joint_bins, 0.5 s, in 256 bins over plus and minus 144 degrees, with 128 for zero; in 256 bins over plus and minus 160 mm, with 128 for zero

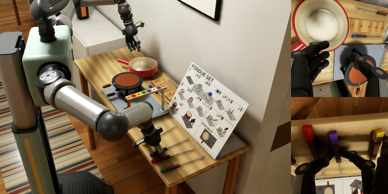R joints 99 58 -124 122 -48 -21 36, 493 -246 19, 31 15 -94, -35 93 4, 9, tips 0 -20 144, 23 89 140, 0 7 143, -23 88 140. L joints 134 83 -125 108 -78 14 -132, 485 425 204, 23 -23 -95, 32 -90 30, 42, tips 0 31 145, 23 -29 147, 0 -29 147, -23 -30 147. Torso joints 724. Base. Camera 265 -1345 1135, 12 80 -59, 99 -16 -1

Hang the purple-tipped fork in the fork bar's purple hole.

137 127 131 132 120 134 136 0 128 125 129 128 131 126 128 133 131 128 129 127 128 128 128 128 128 128 128 85 128 128 128 128 128 128 128 128 128 128 128 128 128 128 128 128
